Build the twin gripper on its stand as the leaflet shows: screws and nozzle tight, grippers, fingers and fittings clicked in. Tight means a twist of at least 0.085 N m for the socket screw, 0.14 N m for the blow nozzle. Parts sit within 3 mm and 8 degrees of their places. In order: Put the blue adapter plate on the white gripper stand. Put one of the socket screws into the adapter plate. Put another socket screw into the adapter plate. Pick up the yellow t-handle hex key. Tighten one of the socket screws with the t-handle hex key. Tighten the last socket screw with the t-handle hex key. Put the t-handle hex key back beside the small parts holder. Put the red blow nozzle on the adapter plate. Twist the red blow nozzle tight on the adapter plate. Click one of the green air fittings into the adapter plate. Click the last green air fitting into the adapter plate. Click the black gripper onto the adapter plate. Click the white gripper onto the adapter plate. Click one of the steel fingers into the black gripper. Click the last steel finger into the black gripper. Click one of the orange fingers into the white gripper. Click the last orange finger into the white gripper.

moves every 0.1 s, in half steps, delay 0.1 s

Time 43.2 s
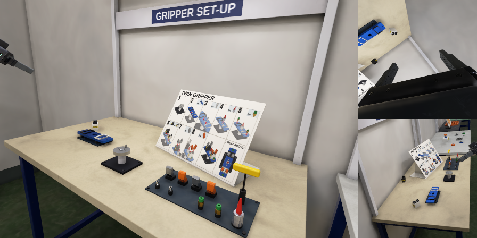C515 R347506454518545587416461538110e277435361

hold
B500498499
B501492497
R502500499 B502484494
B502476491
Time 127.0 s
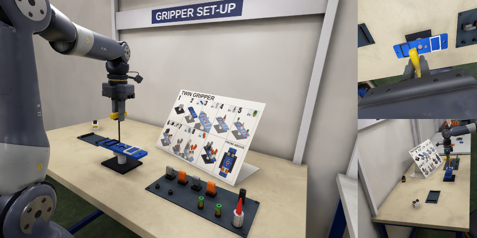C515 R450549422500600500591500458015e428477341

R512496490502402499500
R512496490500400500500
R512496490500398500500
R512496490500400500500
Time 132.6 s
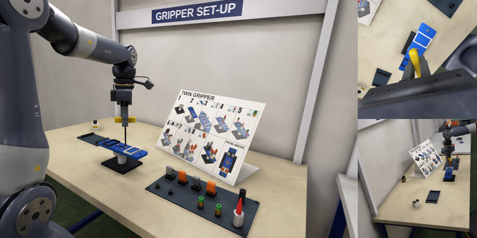C515 R457553418500600500500500400015e428477339

R500500500501608502500
R499500498502610501500
R499500498502612499500
R500500500500610500500
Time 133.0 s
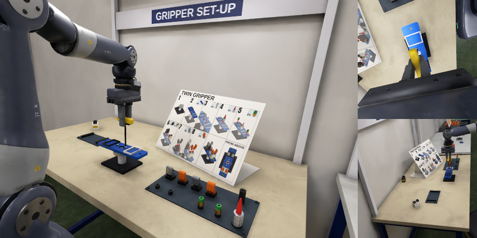C515 R457553418500600501427501431015e428477339

R500500500501610502500
R500500500501608502500
R500500500500600500500
R500494500500562500500
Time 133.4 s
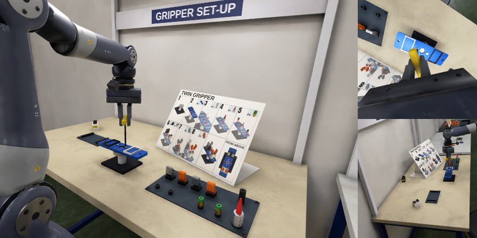C515 R457553418500600500400500496015e428477339

R500486500500516500500
R500486500502458501500
R499494498502414499500
R501498498500396500500
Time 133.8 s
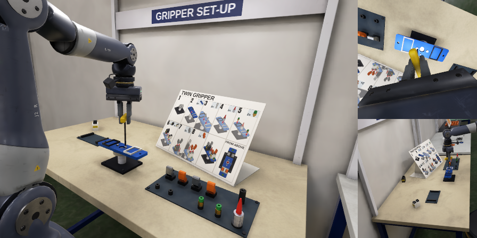C515 R457551418500600501400500491015e428477339

R501498498500392500500
R502500499500392500500
R499500498500392500500
R499500498500394500500
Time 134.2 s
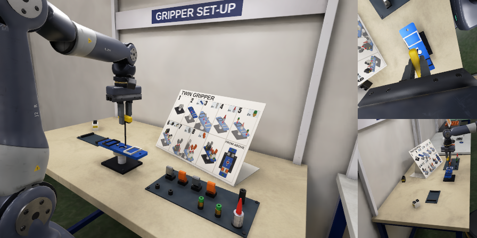C515 R457551418500600500445500416015e428477339

R499498498502392499500
R502498499502392499500
R502500499500390500500
R502500499500390500500
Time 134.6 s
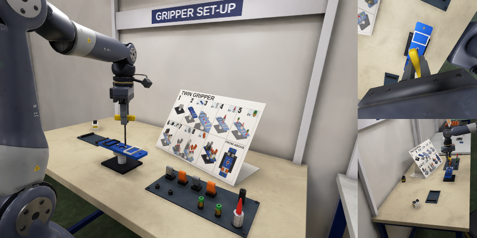C515 R457551418500600501523501403015e428477339

R499498498500392500500
R499498498500394500500
R499500498500390500500
R502500499500392500500
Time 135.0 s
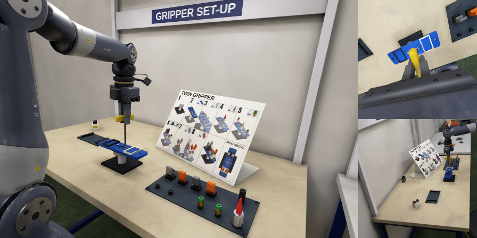C515 R457551418500600500581500441015e428477339

R502500499500392500500
R502498499502392499500
R499498498502392499500
R499498498500392500500
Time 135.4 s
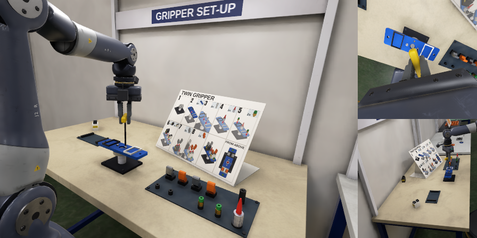C515 R457551418500600501596500527015e428477339

R501500498500390500500
R502500499502392499500
R500500500502392499500
R499498498499394498500
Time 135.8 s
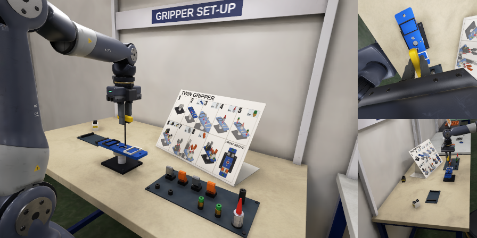C515 R457551418500600501546500589015e428477339

R501498498499392498500
R502498499500392500500
R500500500501400502500
R500504500502436501500
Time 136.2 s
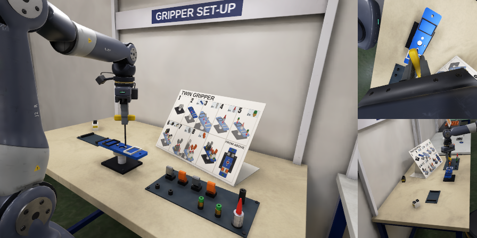C515 R457551418500600500478500597015e428477339

R501506498
R501506498500496500500
R499508498
hold
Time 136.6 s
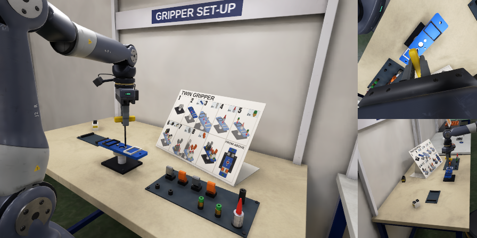C515 R457552418500600500459500591015e428477339

R500502500
hold
hold
R500500500500546500500
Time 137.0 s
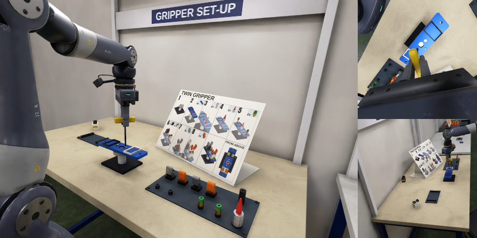C515 R457553418500600500459500591015e428477339

R499500498500590500500
R499500498500606500500
R499500498500608500500
R500500500501608502500
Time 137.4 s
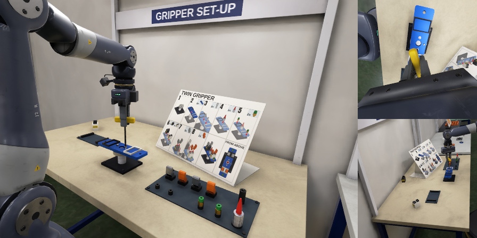C515 R457553418500600500521500598015e428477339

R500500500501610502500
R500500500501608502500
R500500500500608500500
R499500498500610500500
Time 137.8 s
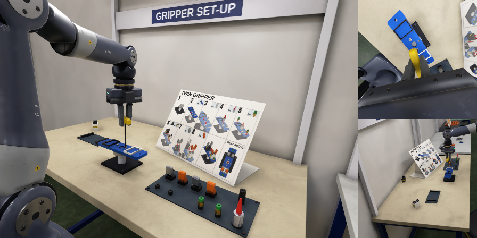C515 R457553418500600500590500543015e428477339

R499500498501608502500
R499500498501608502500
R500500500501606502500
R500500500500608500500
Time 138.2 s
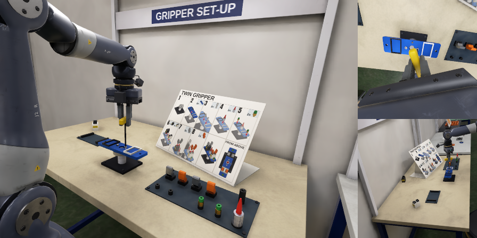C515 R457553418500600500593500464015e428477339

R500500500501610502500
R500500500501610502500
R500500500501608502500
R500500500500606500500
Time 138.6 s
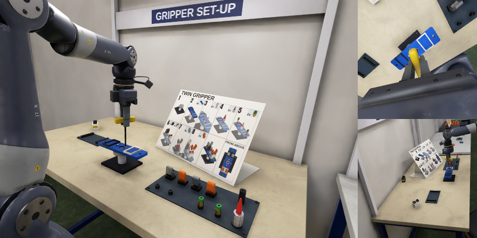C515 R457553418500600500537500407015e428477339

R500500500500606500500
R500500500500610500500
R499500498502608501500
R499500498502608499500
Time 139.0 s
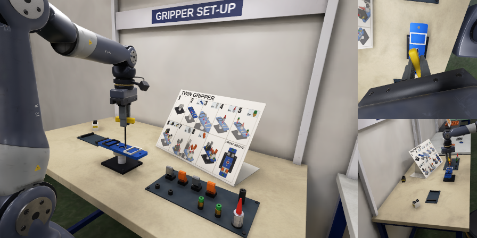C515 R457553418500600500460500409015e428477339

R500500500500610500500
R500500500501606502500
R500500500501608502500
R500500500500608500500
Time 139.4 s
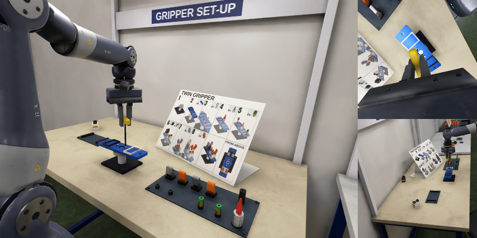C515 R457553418500600500410500457015e428477339

R500500500500602500500
R499492498502562501500
R499486498502514501500
R500488500500458500500
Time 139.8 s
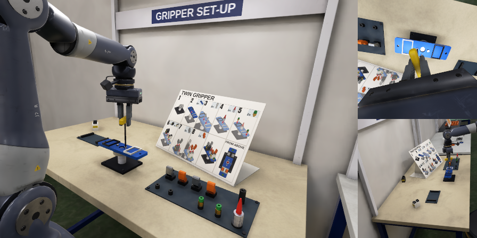C515 R457551418500600501401500513015e428477339

R502496499500414500500
R502498499500396500500
R501498498500394500500
R499500498500394500500
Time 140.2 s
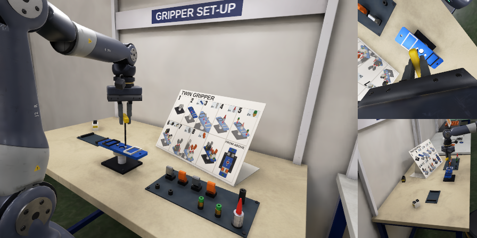C515 R457551418500600500411500454015e428477339

R499500498502392499500
R499498498502392499500
R501498498500392500500
R502500499500390500500
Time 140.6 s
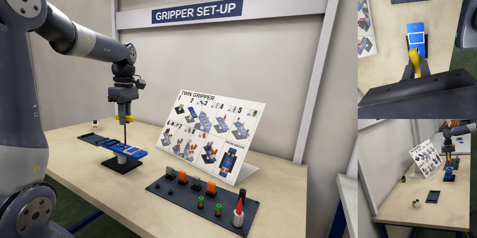C515 R457551418500600501472501404015e428477338

R500500500500390500500
R499498498500394500500
R501498498500390500500
R502498499500390500500
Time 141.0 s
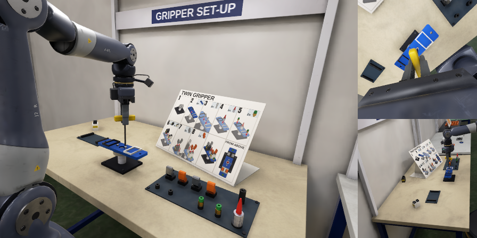C515 R457551418500600500560500420015e428477339

R502500499500394500500
R499500498500392500500
R499500498502392499500
R500498500502392499500
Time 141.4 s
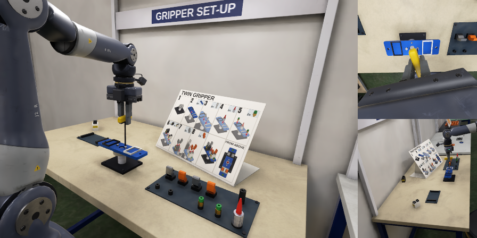C515 R457551418500600500599500487015e428477339

R502498499500392500500
R501500498500390500500
R501500498502390499500
R500498500502392499500
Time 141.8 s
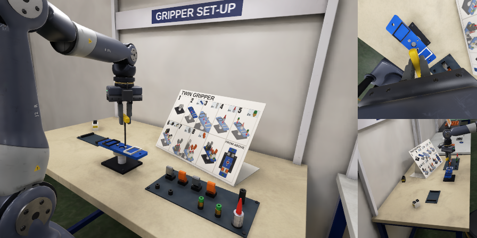C515 R457551418500600500583500555015e428477339

R500498500500392500500
R501500498499394498500
R501500498502390499500
R500498500502392499500
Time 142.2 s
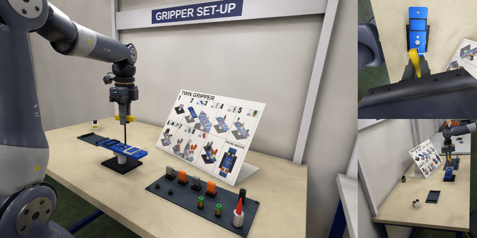C515 R457551418500600500517500599015e428477339

R500498500500402500500
R499502498500436500500
R501506498500476500500
R502508499500496500500
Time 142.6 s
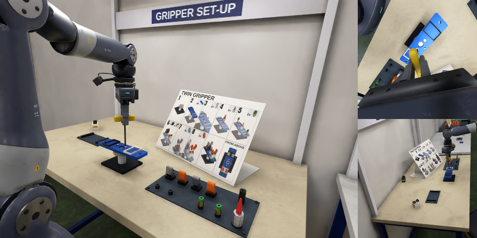C515 R457551418500600500460500592015e428477339

R500508500
R499506498
hold
hold
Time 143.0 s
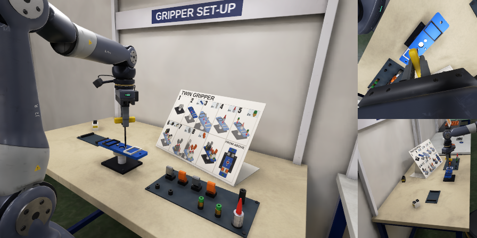C515 R457553418500600500460500592015e428477339

R500500500500544500500
R500500500500590500500
R500500500501608502500
R502500499501610502500
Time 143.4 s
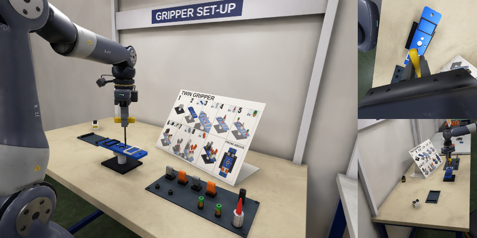C515 R457553418501600500501500600015e428477339

R500500500501610502500
R499500498500608500500
R499500498500606500500
R500500500500610500500
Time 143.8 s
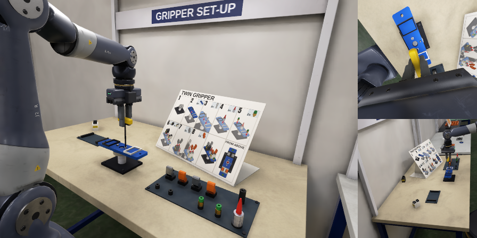C515 R457553418500600500573500569015e428477339

R500500500501610502500
R500500500501608502500
R499500498500608500500
R500500500500610500500
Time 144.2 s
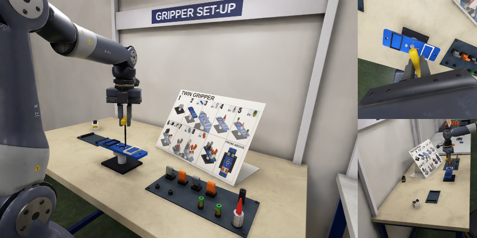C515 R457553418500600500599500483015e428477339

R500500500501608502500
R500500500501608502500
R499500498500606500500
R499500498500608500500
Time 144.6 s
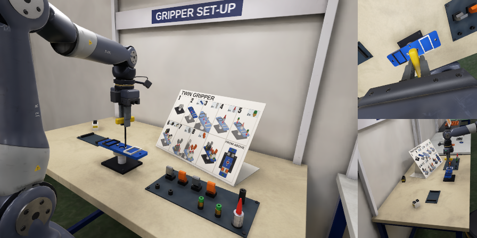C515 R457553418500600500557500418015e428477339

R500500500501610502500
R500500500501608502500
R500500500500608500500
R500500500500610500500
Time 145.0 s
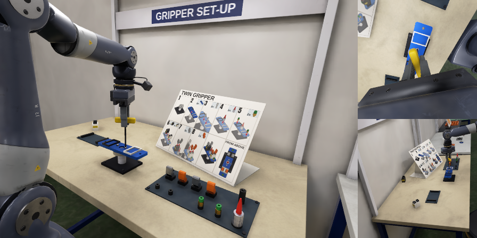C515 R457553418500600500478500402015e428477340

R500500500502608499500
R499500498502608499500
R500500500502608501500
R500500500501610502500
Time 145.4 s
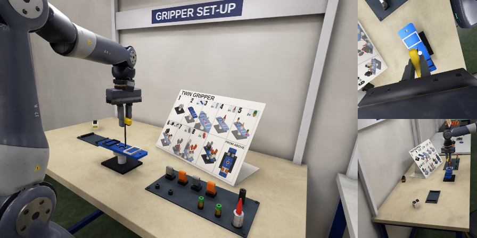C515 R457553418501600500421501439015e428477339

R500500500501610502500
R500500500500600500500
R500492500500562500500
R500486500500516500500
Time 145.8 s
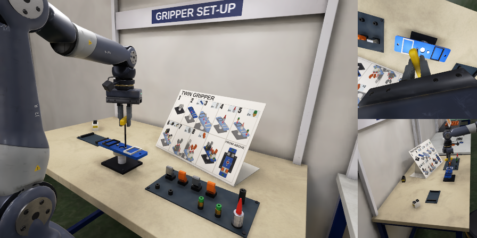C515 R457553418500600500401500511015e428477339

R499488498502458501500
R501496498502414501500
R501498498500394500500
R500498500499394498500
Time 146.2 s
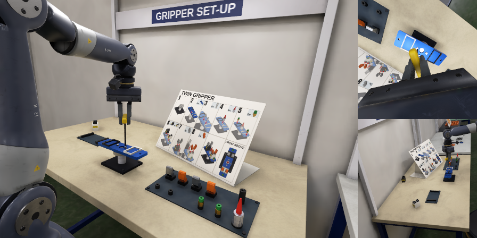C515 R457551418500600501407500463015e428477339

R500498500500392500500
R501500498500392500500
R501500498500390500500
R499500498502392499500
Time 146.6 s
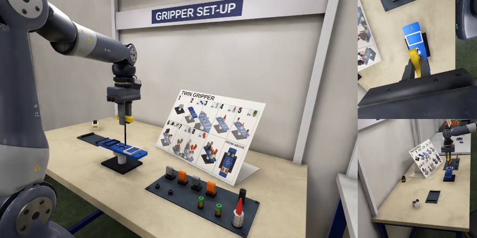C515 R457551418500600500463500407015e428477339

R500498500500392500500
R501498498500392500500
R501500498500390500500
R499500498500394500500
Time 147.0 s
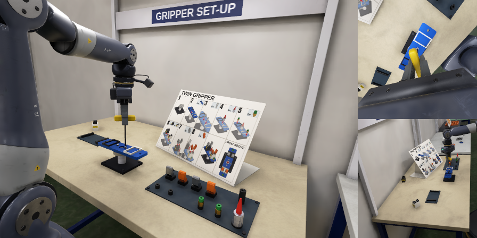C515 R457551418500600500533500406015e428477339

R500498500500392500500
R502498499500390500500
R502500499500392500500
R501500498500394500500
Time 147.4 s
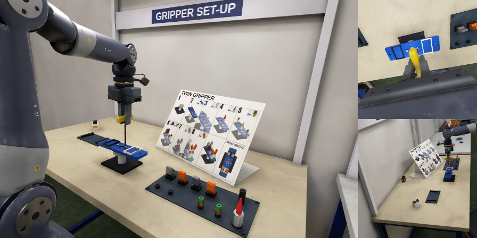C515 R457551418500600500595500468015e428477339

R499498498500394500500
R499498498502392499500
R500500500502392499500
R502500499500394500500
